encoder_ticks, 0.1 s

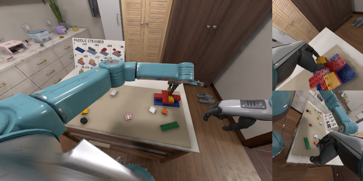R joints 79 58 -58 123 100 -73 -18, 399 -157 181, 0 0 -100, 17 99 0, 27, tips 15 18 124, 15 76 126, 6 44 74. L joints 88 7 -86 76 42 -90 89, 602 22 85, 0 0 -100, -94 -35 0, 14, tips 15 -26 124, 16 -67 125, 7 -44 63. Torso joints 281. Base. Head 27 47. Camera 150 36 496, 61 31 -73, 45 -89 0
2941,2708,1385,3453,3187,1222,1844,27,15,18,124,15,76,126,6,44,74,3044,2127,1075,2911,2523,1029,3057,14,15,-26,124,16,-67,125,7,-44,63,281,0,0,2048,2352,2581

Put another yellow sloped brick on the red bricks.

2941,2709,1385,3453,3187,1222,1844,27,15,18,124,15,76,125,6,44,73,3044,2123,1073,2907,2520,1025,3061,0,17,-48,118,19,-45,118,7,-44,63,281,0,0,2048,2351,2581
